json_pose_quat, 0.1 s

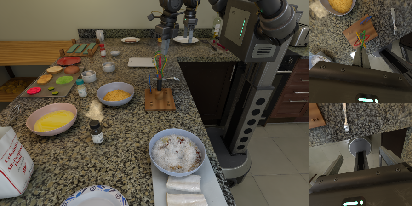R 375 -95 255, 0 0 -100, 0 -100 0, 110. L 562 214 280, 7 -8 -99, -73 -68 0, 2. Camera 681 1016 559, -8 -81 -58, -100 9 1
{"right": {"position": [0.375, -0.095, 0.255], "rotation": [0.000, 1.000, 0.000, 0.000], "gripper": 0.110}, "left": {"position": [0.562, 0.214, 0.280], "rotation": [0.021, 0.916, -0.398, 0.048], "gripper": 0.002}}

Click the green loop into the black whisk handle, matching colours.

{"left": {"position": [0.562, 0.215, 0.270], "rotation": [0.021, 0.916, -0.398, 0.049], "gripper": 0.000}}
